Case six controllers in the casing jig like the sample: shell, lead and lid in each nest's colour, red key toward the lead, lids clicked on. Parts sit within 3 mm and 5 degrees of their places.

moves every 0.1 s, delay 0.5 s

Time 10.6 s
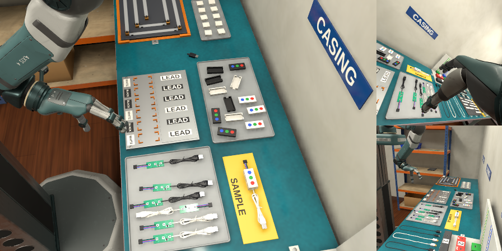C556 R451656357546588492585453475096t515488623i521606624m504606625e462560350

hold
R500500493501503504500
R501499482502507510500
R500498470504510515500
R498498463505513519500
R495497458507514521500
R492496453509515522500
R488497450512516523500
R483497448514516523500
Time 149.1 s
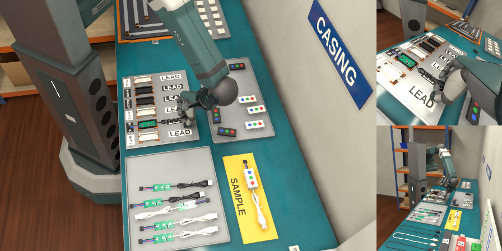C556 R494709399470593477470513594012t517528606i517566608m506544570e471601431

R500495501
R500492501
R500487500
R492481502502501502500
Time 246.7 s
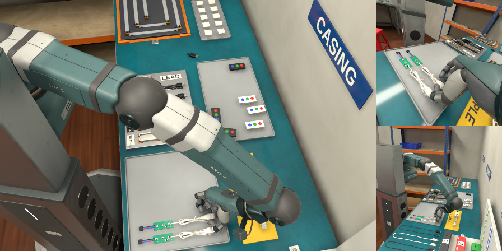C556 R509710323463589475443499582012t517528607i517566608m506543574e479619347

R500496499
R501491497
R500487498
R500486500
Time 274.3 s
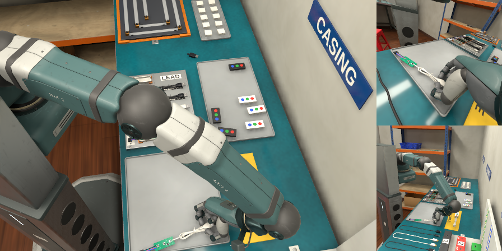C556 R509712316461589475445500584004t518533606i519559607m506544568e480618339

R500489500i501497498m500501499
R500487500t499501499m500501501
R500489500m500500502
R500494500m500500502
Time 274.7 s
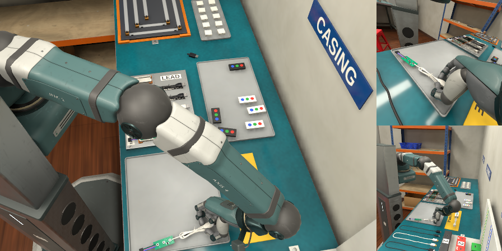C556 R509711316461589475445500584003t518533606i518559608m506544564e480617339

Ri500496498
hold
hold
R500506500
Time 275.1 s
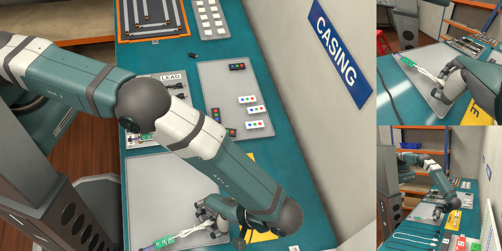C556 R509706316461589475445500584004t518533606i519560608m506545564e480613339

R500512500
R500513500
R500509501
R500506501
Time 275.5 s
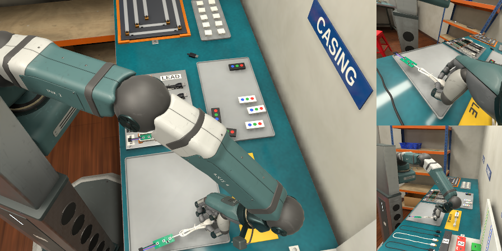C556 R509706316461589475445500584004t518533606i518560608m506544565e480612339

R500505500
hold
R500502500
hold
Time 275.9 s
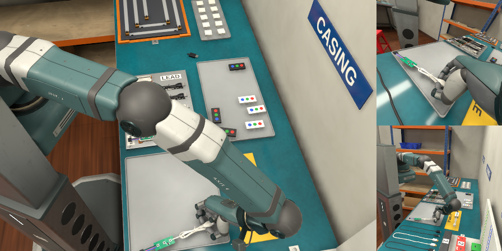C556 R509710316461589475445500584004t518533606i518560608m506544565e480617339

Rt500502499i501495498
Rt500503498m500500499
Rt500504498i501494497m500500498
Ri501495498
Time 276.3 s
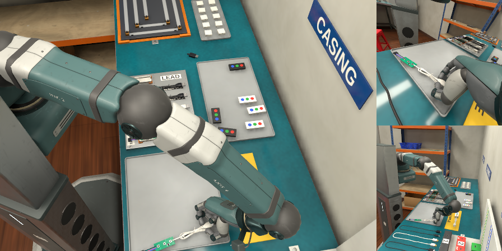C556 R509712316461589475445500584004t518533606i518560608m506544565e480618339

Rt500501499i500498499m500500501
Rt500499500i500501500
Rt500496501i500503500
Rt500494501i500505500
Ri499505500
Rt499496500
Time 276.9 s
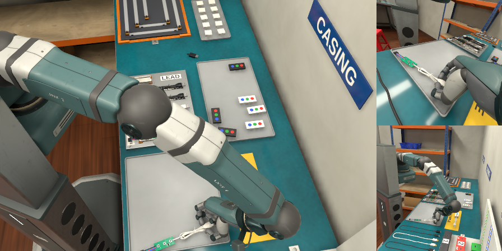C556 R509712316461589475445500584004t518533606i518560608m506544564e480618339

Ri499502500
Rt499498500
Ri500502501
R500500500
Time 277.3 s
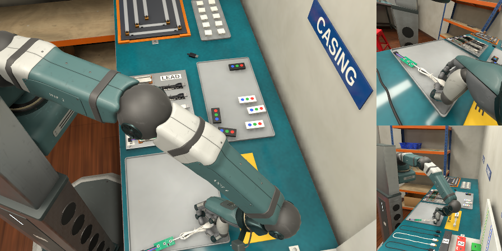C556 R509712316461589475445500584010t518529606i518563607m506544565e480618339

R499496500
R499492500
R500488500t500501500m500499503
R500486500m500499505
R500486500m500500506
R500488500i500499500m500500505
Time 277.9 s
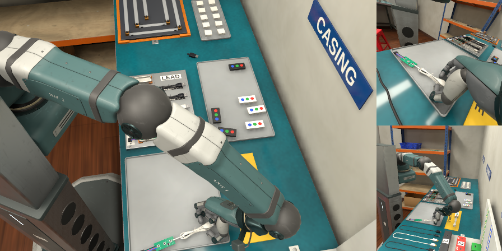C556 R509711316461589475445500584013t517527606i518566608m506544565e480617339

R500493500m500500504
hold
hold
Rm500500501
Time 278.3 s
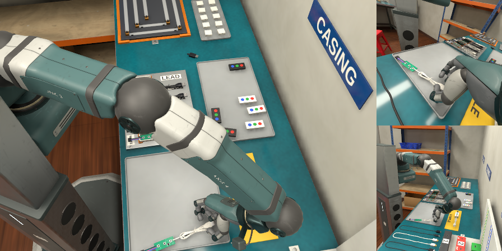C556 R509706316461589475445500584012t517528606i518566608m506544570e480612339

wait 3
R500509500
R500518499
R500518499
R500514500
R500509501
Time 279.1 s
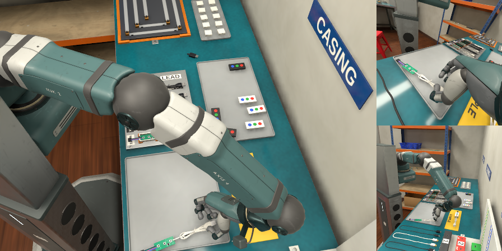C556 R509704316461589475445500584011t517528606i518565608m506543574e480611339

R500506500
hold
R500503500t500500501
hold
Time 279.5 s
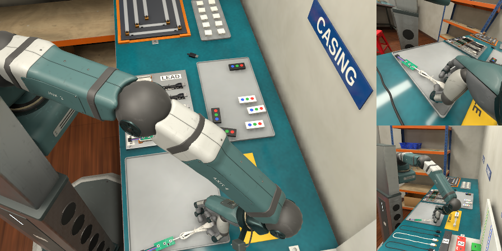C556 R509710315461589475446500584012t517528606i518565608m506543574e480618338

Ri499500500
Rt500504501i500495500
Rt500505500
hold
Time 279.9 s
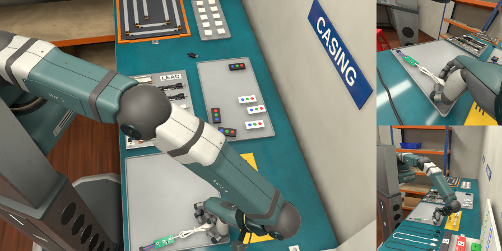C556 R509712316461589475445500584011t517528606i518566608m506543574e480619338

Ri501496500
Ri500497500
hold
Rt500499499i500498499
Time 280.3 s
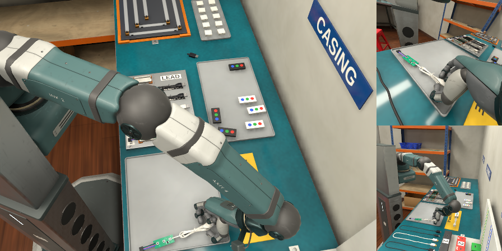C556 R509712316462589475445500584010t518529606i518564608m506543574e480618338

Rt500504498i501494498m500500498
Rt501508496i502490495m500500497
Rt501509496m500500497
Ri502490495m500500497
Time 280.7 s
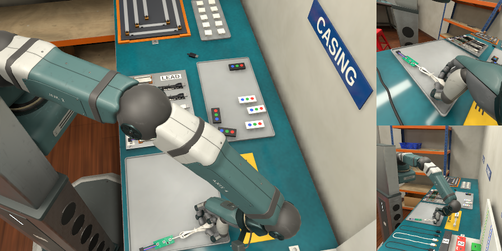C556 R509712316461589475445500584004t518533606i518561608m506543574e480618338

Rt500509496m500500497
Rm500500497
R500501500m500500497
hold
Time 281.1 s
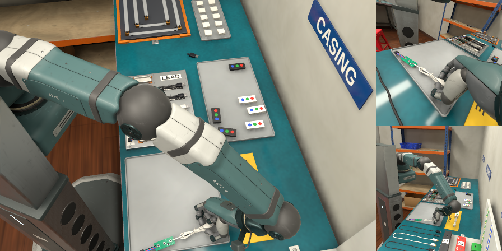C556 R509712316461589475445500584003t518534605i518560607m506543572e480619338

R500498500m500500497
R500496500
R500493500t500507497i501491496m500500497
R500490501t500503498i501494497m500501498
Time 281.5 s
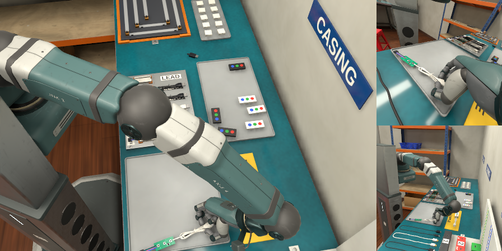C556 R509712316461589475445500584003t518534606i519560607m506543568e480619338

R500488501t500502499i501495498
R500487500m500501499
R500491500i500496498
R499497500t499502499i500497498
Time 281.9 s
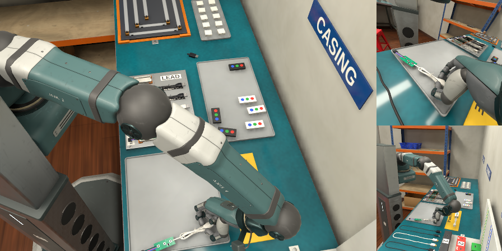C556 R509711315461589475446500584003t518534606i519560608m507543565e480617338

Rm500500501
Rt500501499m500500502
hold
hold
